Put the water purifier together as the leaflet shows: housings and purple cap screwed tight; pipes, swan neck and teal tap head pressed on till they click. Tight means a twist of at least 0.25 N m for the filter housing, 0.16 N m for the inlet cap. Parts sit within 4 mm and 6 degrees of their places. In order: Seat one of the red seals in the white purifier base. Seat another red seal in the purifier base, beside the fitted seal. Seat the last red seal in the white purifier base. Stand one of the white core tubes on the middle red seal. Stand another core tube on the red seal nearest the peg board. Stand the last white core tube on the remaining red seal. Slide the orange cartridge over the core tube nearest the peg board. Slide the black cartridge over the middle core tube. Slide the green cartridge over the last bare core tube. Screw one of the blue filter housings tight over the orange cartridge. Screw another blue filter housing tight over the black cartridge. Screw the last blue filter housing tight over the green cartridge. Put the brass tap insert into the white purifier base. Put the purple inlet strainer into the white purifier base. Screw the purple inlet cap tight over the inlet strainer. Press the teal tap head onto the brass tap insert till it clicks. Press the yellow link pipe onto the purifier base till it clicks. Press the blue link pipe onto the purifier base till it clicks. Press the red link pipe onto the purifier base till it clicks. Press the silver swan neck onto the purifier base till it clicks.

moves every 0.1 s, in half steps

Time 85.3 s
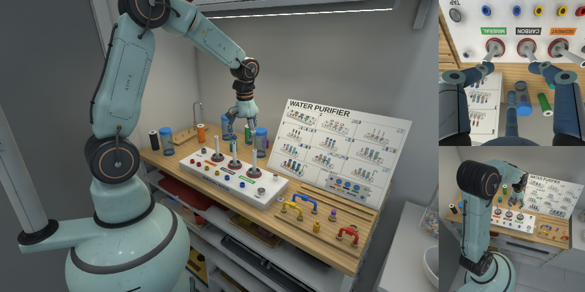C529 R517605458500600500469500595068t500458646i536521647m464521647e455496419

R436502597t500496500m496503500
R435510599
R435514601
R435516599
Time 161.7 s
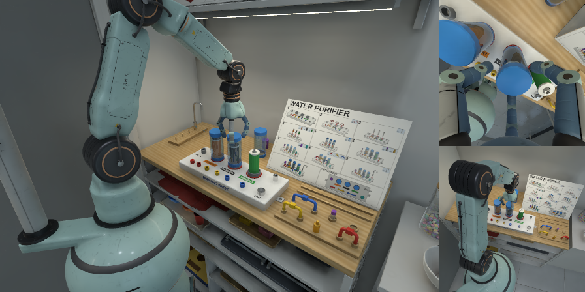C529 R507608461500600500585500448068t500458646i536521646m463521647e450494420

R500500498500390500500
R500500498500390500500
R500500500500390498500
R500500500498390498500
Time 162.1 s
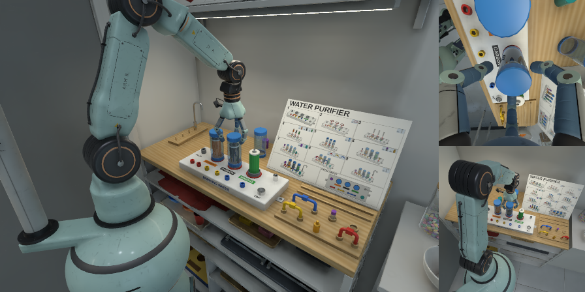C529 R508608461500600500596500529068t500458646i536521646m463521647e450494419

R500500500498390500500
R500500500500392500500
R500500498500388500500
R500500498498390500500
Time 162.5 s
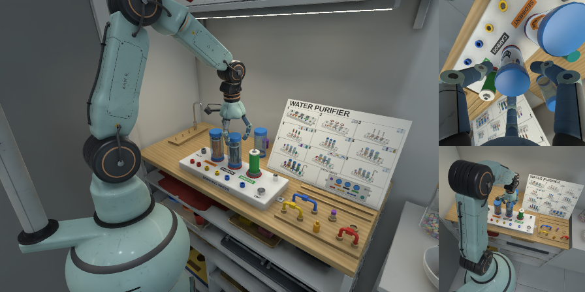C529 R508608460500600500541500591068t500458646i536521646m463521647e450494419

R502500500498390500500
R502500500500388500500
R502500500500388500500
R500500500500390498500
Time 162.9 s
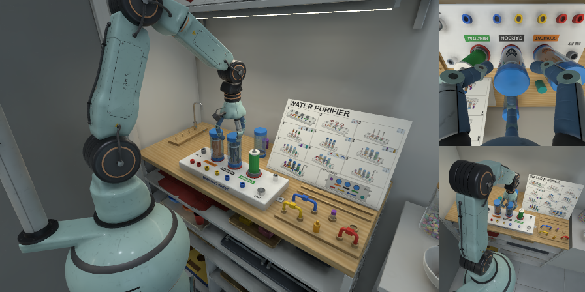C529 R508608460499600500459500591068t500458646i536521646m463521647e450494420

R500500500500390498500
R500500500498390500500
R502500500498388500500
R502500502500388500500
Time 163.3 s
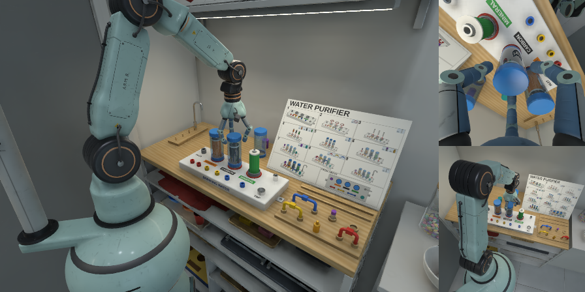C529 R508608460500600500405500530068t500458646i536521646m463521647e450494420

R500500500500394500500
R500500500500410498500
R500500500500434498500
R500500500500464500500
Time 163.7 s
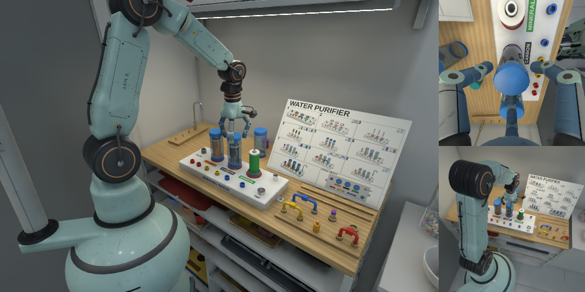C529 R508608461500600500406500465068t500458646i536521646m463521647e450494420

hold
hold
hold
R500500500500502500500t500511500i491495500m510495500
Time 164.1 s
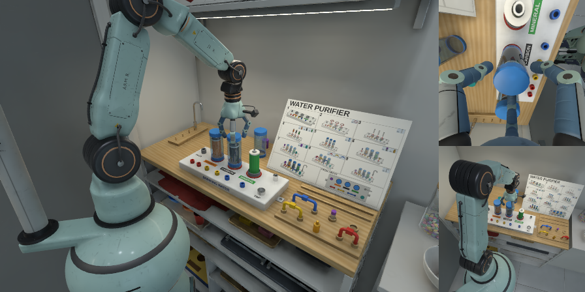C529 R508608461500600500408500460068t500458646i536521646m464521647e450494420

R500500500500504500500t500505499i493496499m507496498
R500500500500508500500t500503500i497498500m504498500
R500500500500514500500t500499500i496498500m501499500
R500500500500530500500t500506499i493496498m507496498
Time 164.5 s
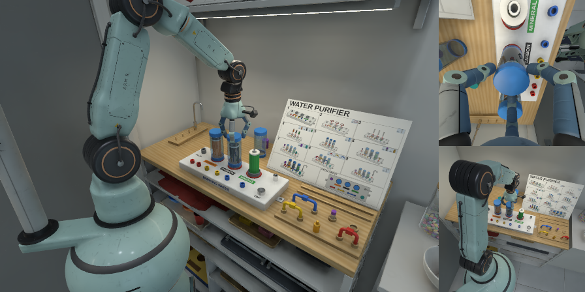C529 R508608461500600500405500469056t500463646i530517646m469518647e450494420

R500500500500552500500t500515496i483490494m518489494
R500500500500578500500t500522492i474486488m527484487
R500500500500598500500t500521492i474486488m527483487
R498500500500606500500
